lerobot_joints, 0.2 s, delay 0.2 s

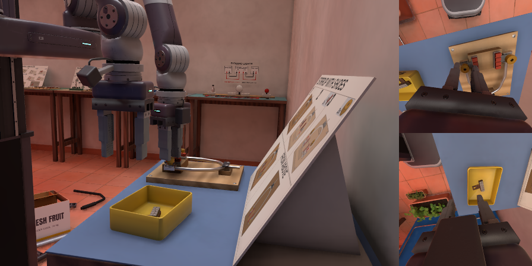R joints 7 39 42 78 0 21 -104, 452 -238 123, 0 0 -100, 99 12 0, 54. L joints -28 59 30 68 0 23 12, 445 -14 67, 0 0 -100, 28 96 0, 28. Torso joints 901. Base. Camera 764 -759 267, -31 93 -18, 95 32 3
{"right_j1.pos": 7.1, "right_j2.pos": 39.1, "right_j3.pos": 42.1, "right_j4.pos": 77.7, "right_j5.pos": 0.4, "right_j6.pos": 20.8, "right_j7.pos": -104.4, "right_grip.pos": 57, "left_j1.pos": -27.8, "left_j2.pos": 58.6, "left_j3.pos": 29.9, "left_j4.pos": 68.2, "left_j5.pos": -0.1, "left_j6.pos": 23.5, "left_j7.pos": 11.7, "left_grip.pos": 30, "t1.pos": 901.1, "forward.pos": 0.0, "left.pos": 0.0, "turn_left.pos": 0.0}

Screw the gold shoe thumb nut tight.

{"right_j1.pos": 7.1, "right_j2.pos": 39.1, "right_j3.pos": 42.1, "right_j4.pos": 77.7, "right_j5.pos": 0.4, "right_j6.pos": 20.8, "right_j7.pos": -104.4, "right_grip.pos": 57, "left_j1.pos": -27.9, "left_j2.pos": 58.6, "left_j3.pos": 29.9, "left_j4.pos": 68.2, "left_j5.pos": 0.2, "left_j6.pos": 23.4, "left_j7.pos": 63.8, "left_grip.pos": 30, "t1.pos": 901.1, "forward.pos": -0.1, "left.pos": 0.0, "turn_left.pos": 0.0}
